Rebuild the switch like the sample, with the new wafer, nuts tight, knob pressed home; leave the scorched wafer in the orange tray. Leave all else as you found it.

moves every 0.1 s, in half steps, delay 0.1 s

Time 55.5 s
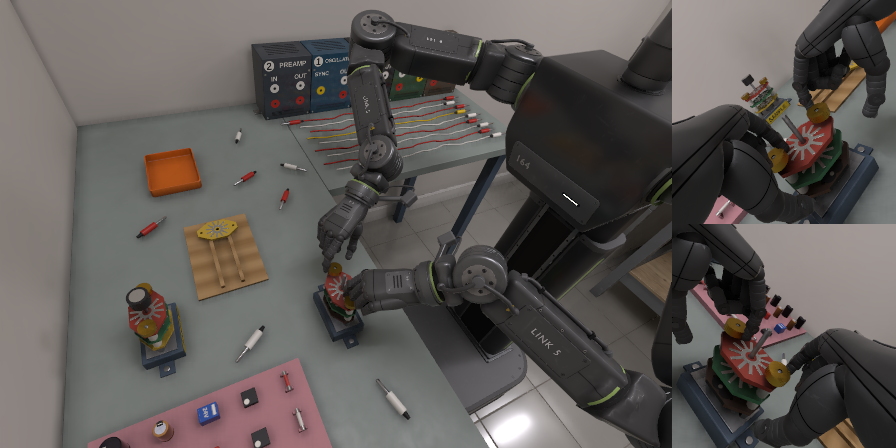C547 R515625345494595470434474430033t513509605i511574605m505537562r492533555l482533550e528564446 L525626326474595515597525503031t512490604i515429606m505464563r492466556l482467550e618605274

R541496516i501494501 L540496485i499502500
R521498534i500493501 L538496511i500504500
R500498541 L527498528i500504500e504502500
R477500533 L509500541i501503500e485504511
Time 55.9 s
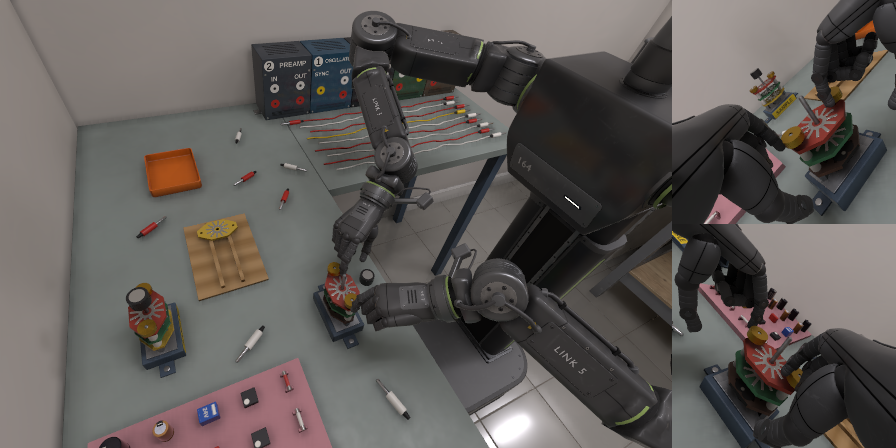C547 R522625346494595470434474429031t513509604i513570606m505537562r492533555l482533550e528565447 L530626321474595515596526504032t512490604i511428605m505464563r492466556l482467550e623604271

R466500521 L491500542
R464500502i500501499 L476500530
R468500484i499504499 L468500513
R486500467 L467500491i500497500
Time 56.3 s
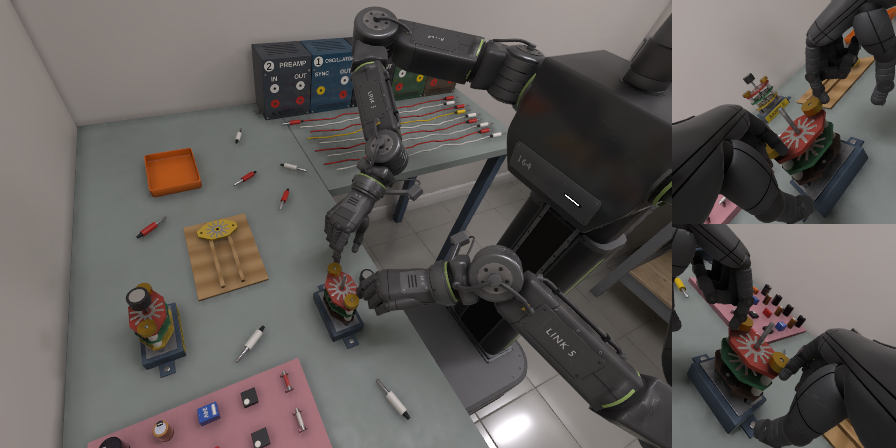C547 R517625350494595470434474429029t513509604i513565606m505537562r492533555l482533550e530564451 L530626328474595515597526503029t512490604i513434605m505464563r492466556l482467550e620605273

R502498460i500506500 L475500475i500497500
R512498468i501503500 L485498474
hold
L503496494i499502500
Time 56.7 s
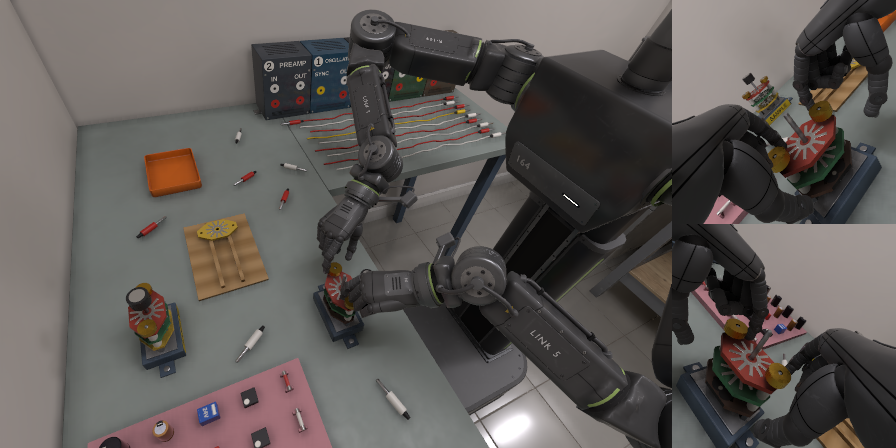C547 R515625345494595470434474429033t513509605i512573605m505537562r492533555l482533550e528564446 L525626326474595515597525503032t512490604i513428605m505464563r492466556l482467550e617605274

Ri501497501 Li499503500
Li499505500
Ri500495501
Ri500494500 Li500506500
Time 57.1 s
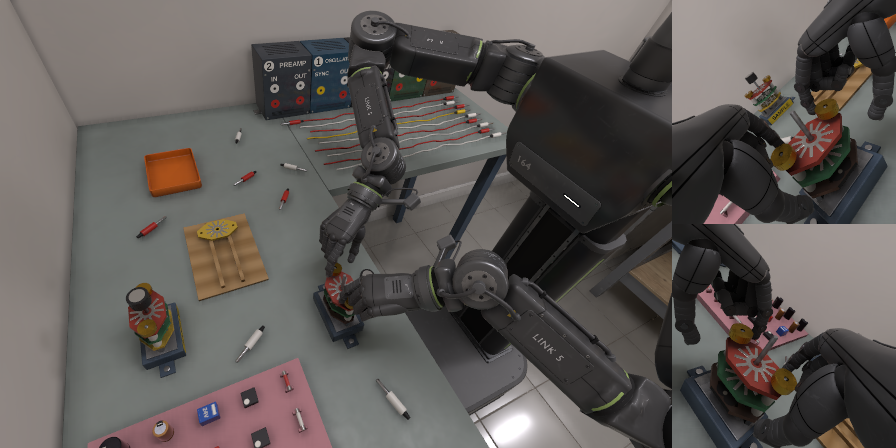C547 R516625344494595470434474429033t513509604i513573605m505537562r492533555l482533550e528564445 L525626325474595515597526503033t512490604i512427605m505464563r492466556l482467550e617604273

Li500507500
Ri500494500
Ri500494500 Li501508500
Ri500493500
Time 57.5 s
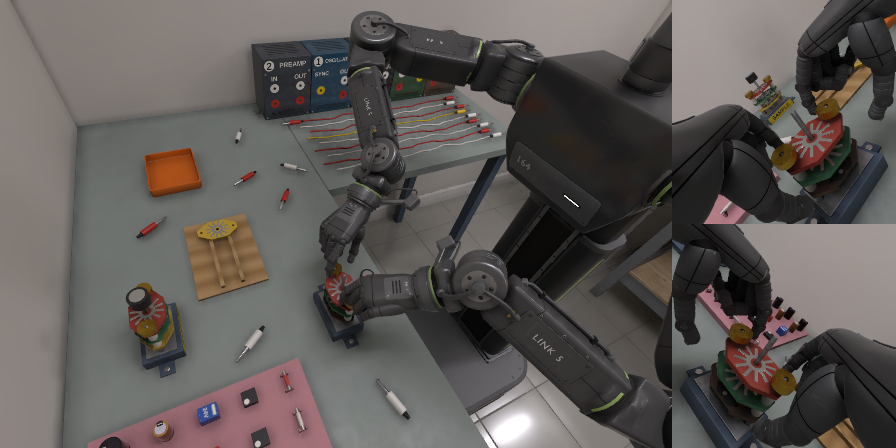C547 R516625344494595470434474429032t513509604i513572606m505537562r492533555l482533550e528564445 L524626325474595515597526503032t512490604i512428605m505464563r492466556l482467550e617604273

Li501509500
Ri500492499
R503498501t500503500i500498500 Lt500498500i501503500
R498498497503498496500t500505500i500501500 L497496502503502496500t500495500i501500500
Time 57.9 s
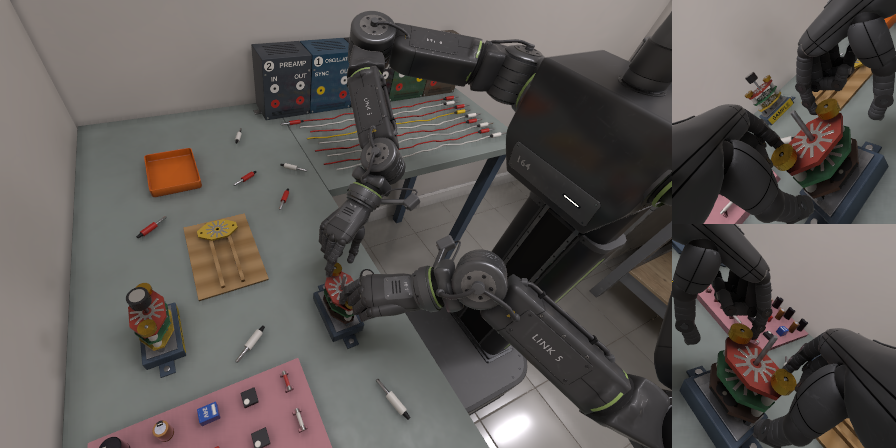C547 R516625344494595470434474429032t513509604i513571605m505537562r492533555l482533550e528564445 L524626325474595515597526503032t512490604i512429605m505464563r492466556l482467550e617604273

R492496491506498490500 L488494500503502489500
R486494487512496480500t499500500i500498500e497450463 L481492499506504478500t500496500i500505500
R483492487517494472500t500513498i501483499m500500499r500501499l501500499 L478492498508506470500t502478495i502525496m500500498r500500498l501500499
R484490488517494470500t503533490i504464491m500500497r500500498l501500498 L480492497511508466500t505460484i505543485m500500497l501500498
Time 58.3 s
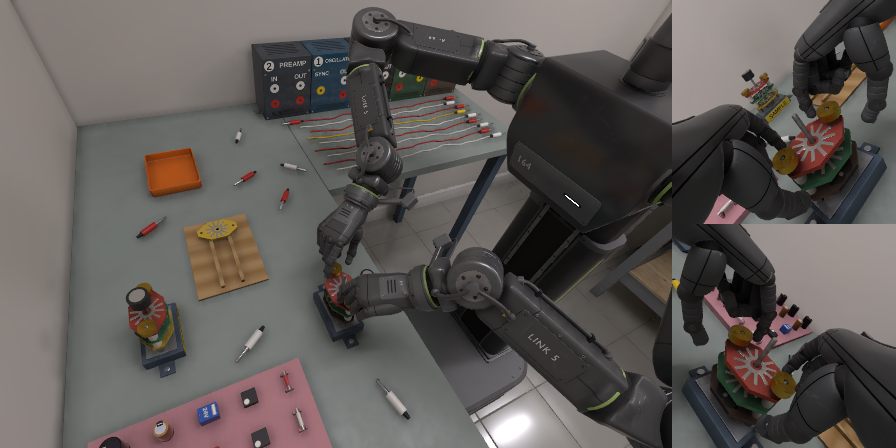C547 R515625343500596473434480428028t513513605i512572605m505537562r492533555l482533550e528561442 L523625325480596517598520503027t512486604i513429605m505464563r492466556l482467550e615603274

R487488489516494471500t501500500i500499500m499500500r500500501l501500500 L486490499510508469500t500504500i499498500m500500501r500500501l500500501
R494488494510496481500t500489502i499506501m500500501l500500501e503468469 L493490499506504478500t499514503i499493501m500500502r500500501
R498490497506498490500t499487502i498508501 L498492501503502489500t498515502i499491501m500500502
Rt499493501i499502500 Lt499507501i499496501
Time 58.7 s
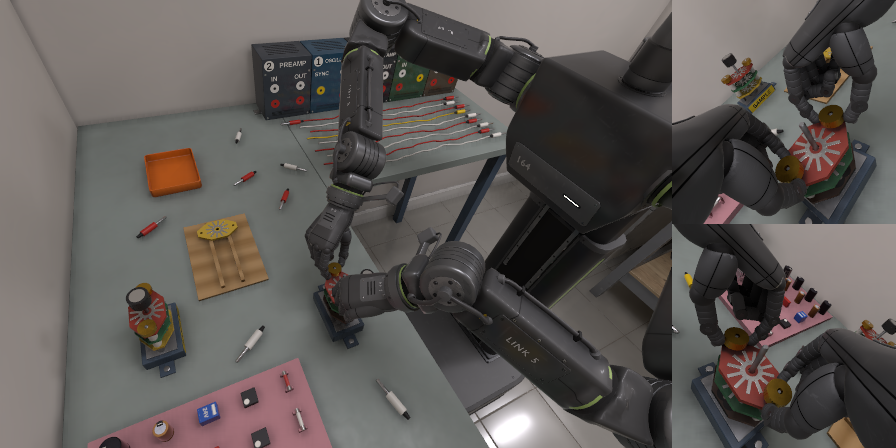C547 R513623341517597483435499424019t513518604i513563606m505537562r492534555l482533550e529550435 L520624324499597524600501499019t513482604i513437605m505464562r492466555l482467550e607598276

Rt500498500 Lt500501500i500499500
R503500501t500501500 Lt500498500i500501500
hold
Li500501500
Rt500503500i500497500 Lt500497500i500503500
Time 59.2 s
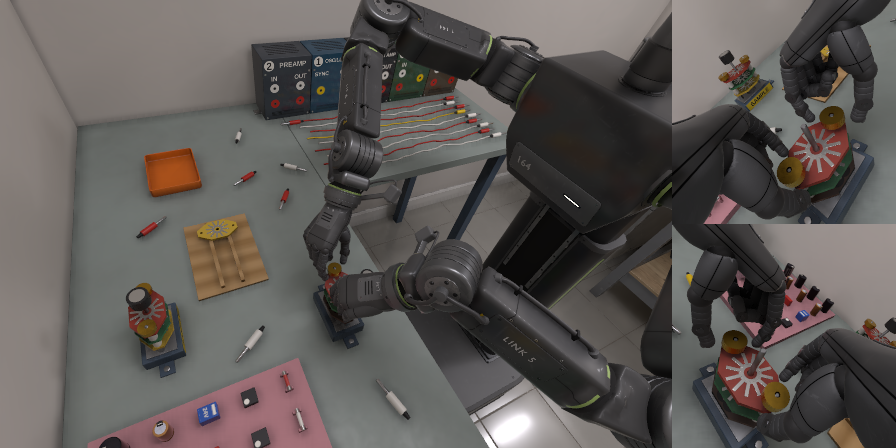C547 R512623341518597484435500424023t513515605i512564605m505537562r492534556l482533550e529550434 L520624325500597524600500499023t512485605i513436605m505464563r492466555l482467550e607598276

Rt500505500i500495500 Lt500495500i500505500
Rt500505500i500495500 Lt500495500i500505500
Rt500505500i500495500 Lt500495500i500505500
Rt500505500i500495500 Lt500496500i500505500
Rt500505500i500495500 Lt500495500i500505500
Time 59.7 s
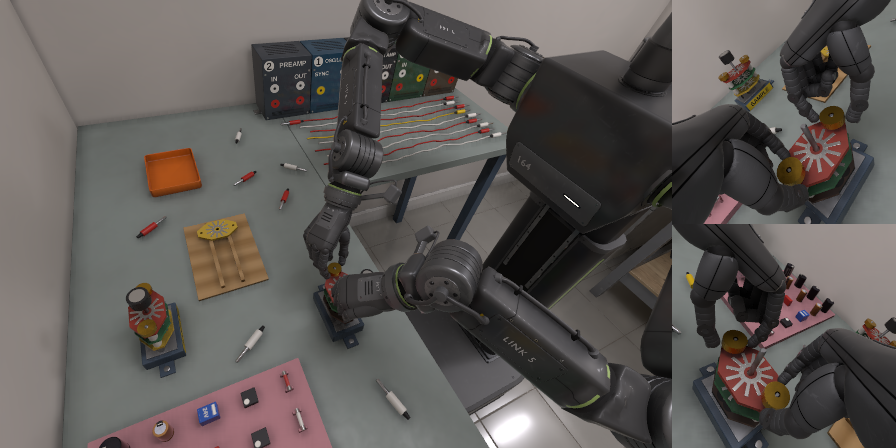C547 R512623341518597484435500424015t513520605i512559605m505537562r492534556l482533550e529550434 L520624325500597524600500499015t513480605i513441605m505464563r492466555l482467550e607598276

Rt500505500i501494500 Lt500495500i500505500
Rt500502499i501497499 Lt500498500i500501500
Rt500506498i501493498m500500498r500500498l500500498 Lt500496499i500505499m500500499l501500499
Rm500500497 Lt501494498i501507498m500500497r500500498l501500498
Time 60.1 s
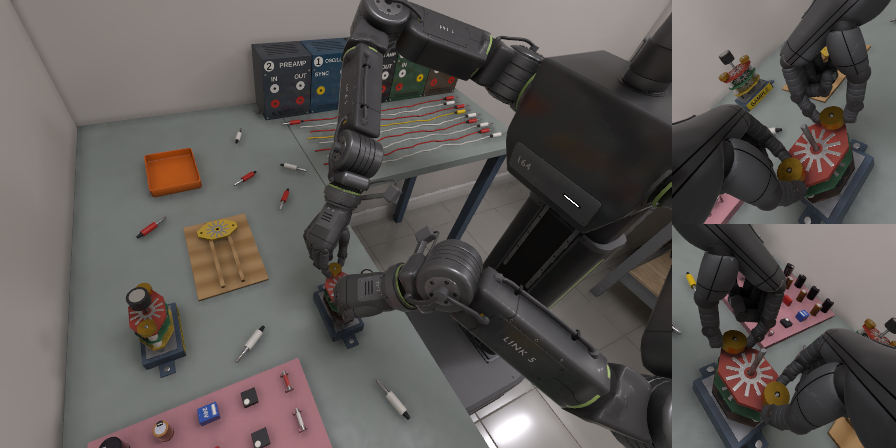C547 R512623341518597484435500424011t513523605i513555606m506537562r492534556l482533550e529550434 L520624325500597524600500499011t513477605i513444606m505464563r492466555l482467550e607598276

R503498501t500508498r500500497 L501496502t500493498i501509498
R503490501m500500497l501500498 L503488501m500500497r500500497l500500498
R503480501t501507499r500500498 L503480501m500500497l500500498
R503474501i501493499m500500497r500500498l500500498 L503474501r500500498l500500498
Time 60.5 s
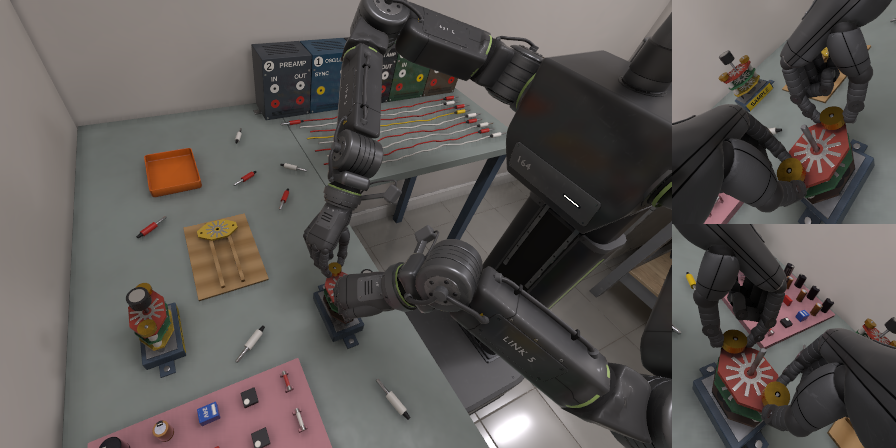C547 R512623341518597484435500424010t513523604i513555605m506537559r492534553l482533548e529550434 L520623325500597524600500499010t512477605i513445606m505463560r492466553l482467548e607598276

R503474501 L503476501
R503482501 L503482501m500500498r500499498l500499498
R503490501r500501499l500501499
hold
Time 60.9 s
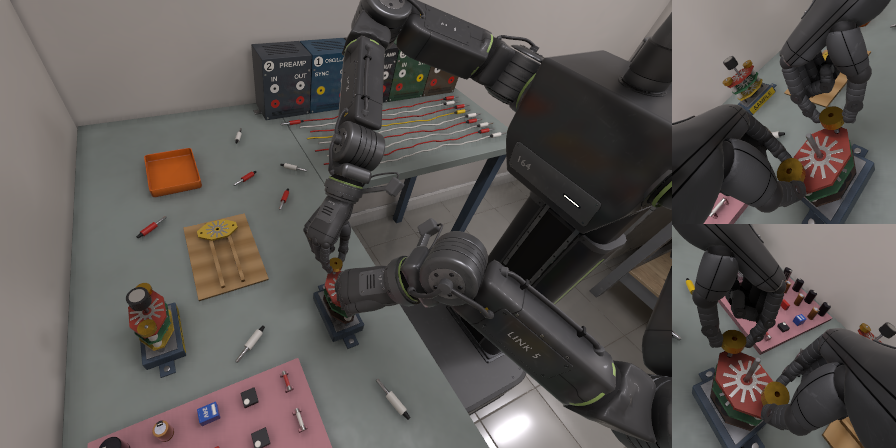C547 R512619341518597484435500424010t513523605i513555606m506537556r492533551l482533546e529548435 L520620325500597524600500499010t512477605i513445606m505463557r492466551l482467546e606596275

hold
hold
R521498509 L521498509
R541498516 L541498516
R561500518 L560500517e529496479
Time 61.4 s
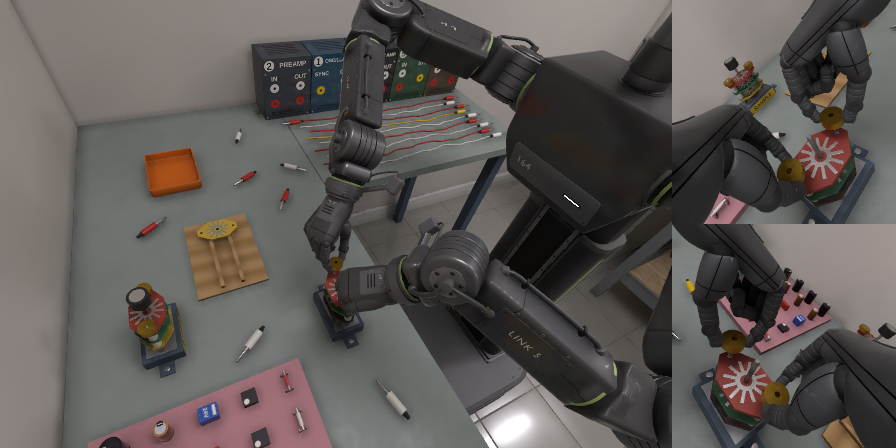C547 R513619341518597484435500424010t513523605i513555606m506537556r492534550l482534546e529548436 L521619325500597524600500499010t512477605i513445606m505463556r492465550l482466545e607596275

R571504513 L570502511e539482467
R578510495499500503500 L576510496e554482461
R580516480 L579516481500500500500
R577524470500500504500 L576526471
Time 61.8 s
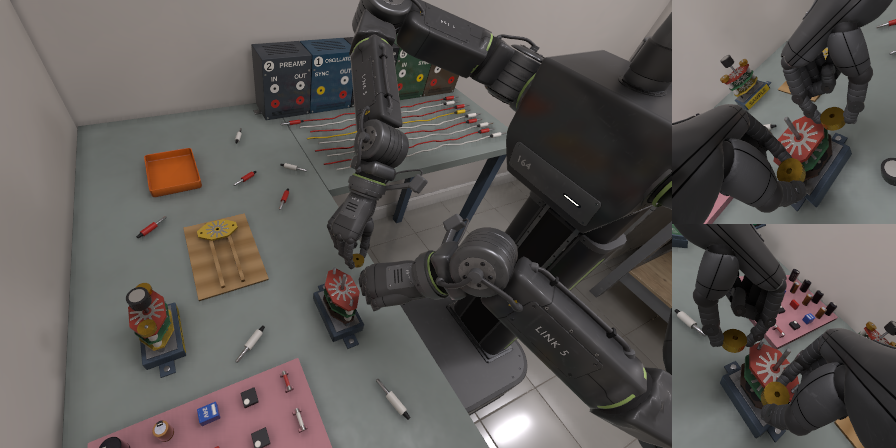C547 R526620343517597484435499424010t513523605i513555606m506537556r492534550l482534546e529549437 L533620327499597524600501499010t512477605i513445606m505463556r492465550l482466545e617594269

R571534471 L568536471
R556548478 L553548477500502500500
R540562485e490548466 L539560483
R523578492e491558475 L523576492
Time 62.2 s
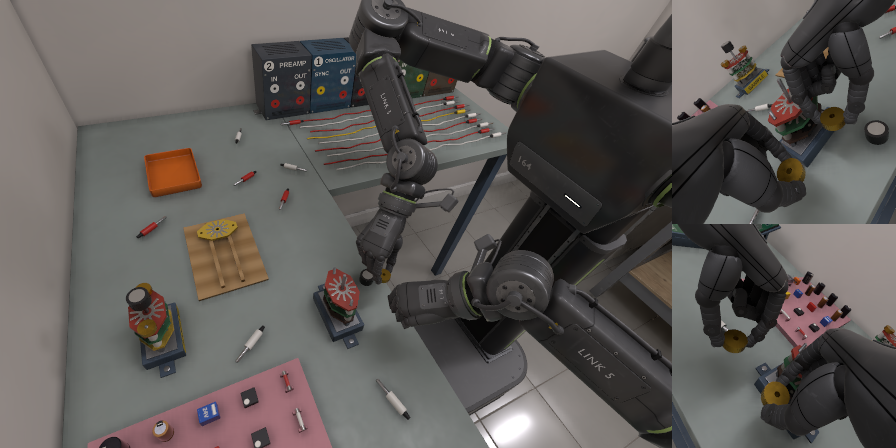C547 R536625339515598484435498424010t513523605i513555606m506537556r492534550l482534546e528554432 L543626322499597524600501499010t512477605i513445606m505463556r492465550l482466545e626595266

R512586498e493566476 L511588496500500500500
R505584502e495568487 L504586500
R504574503e496556489 L503574501
R502556503 L502556503t502493498i501507498r500499499
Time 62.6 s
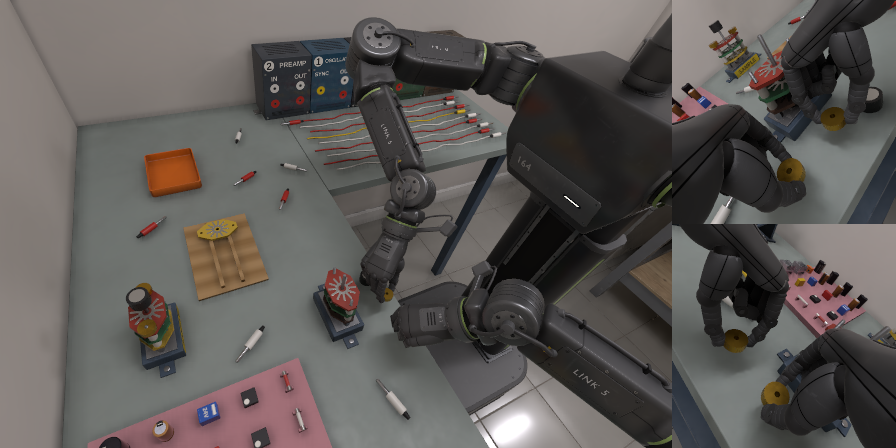C547 R539639338516598484435498424010t513523605i513555606m506537556r492534550l482534546e526564428 L546640321499597524600501499010t512477605i513445606m505463556r492465550l482466545e631600266

R501538502 L501538502
R501522502 L501522502
hold
hold
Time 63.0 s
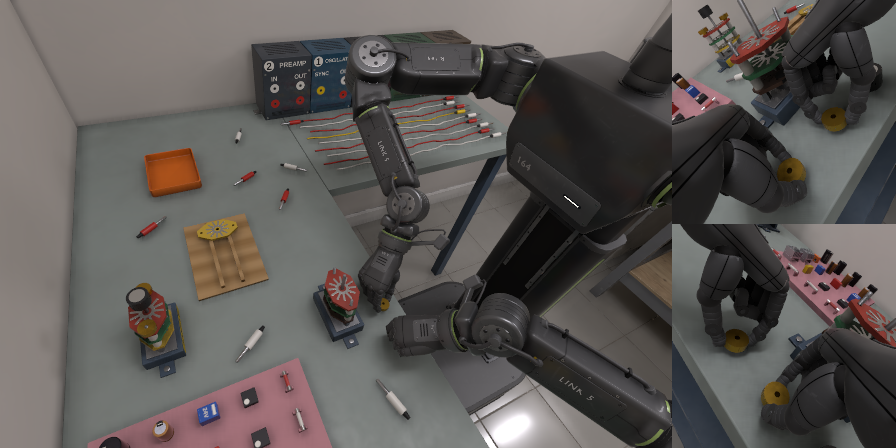C547 R539648338516598484435498424010t513523605i513555606m506537556r492534550l482534546e526571427 L546648321499597524600501499010t513477604i513446605m505463556r492465549l482466545e632604268

hold
hold
Rt500503499i500496499 Lt500496499i501503499
Rt500499500i500499500 L501496502t499500500i500501500
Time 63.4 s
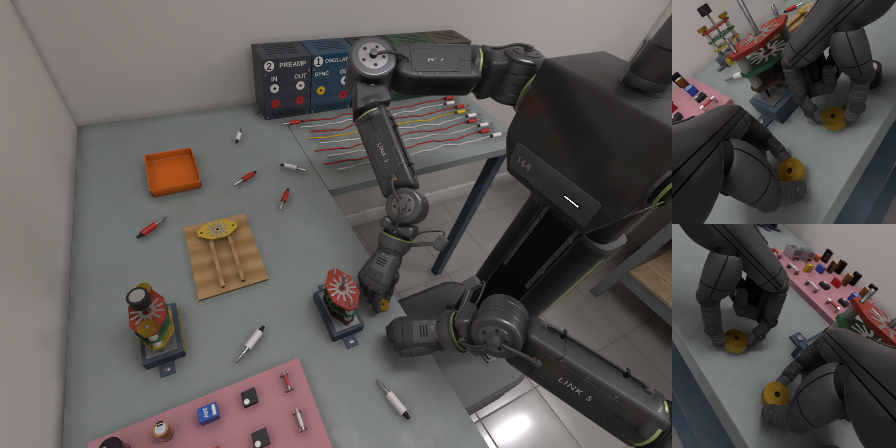C547 R539648338516598484435498424010t513523605i513555606m506537556r492534550l482534546e526571427 L546648321499597524600501499010t513477604i513445605m505463556r492465549l482466545e632604268

R501496502i500501500 Lt500501500i500499500
Rt500499500i500502500 L501494502t500502500i499499500
R501494502t500498500i500503500 Lt501502500i500498500
Rt500497500i500503500 Lt500503500i500497500
